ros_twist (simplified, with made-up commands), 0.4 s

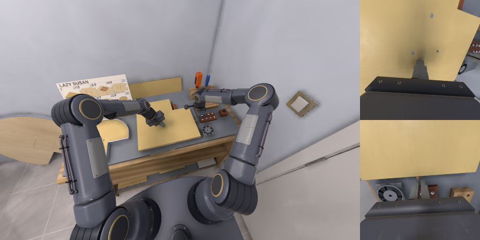R 540 -272 58, 1 -2 -100, 100 3 1, 5. L 533 -23 73, 0 -42 -91, 1 -91 42, 0. Base. Head -14 52. Camera 45 -19 739, 60 -15 -79, -24 -97 0

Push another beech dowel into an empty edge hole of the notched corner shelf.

right_twist: {linear: {x: 0.114, y: -0.139, z: 0.150}, angular: {x: -0.78, y: -0.28, z: 0.37}}
right_gripper: {position: 0.046}
left_twist: {linear: {x: -0.003, y: 0.002, z: 0.079}, angular: {x: 0.00, y: 0.00, z: 0.00}}
left_gripper: {position: 0.000}
cmd_vel: {linear: {x: 0.001, y: 0.000}, angular: {z: 0.000}}
head: {pan: 0.00, tilt: 0.00}
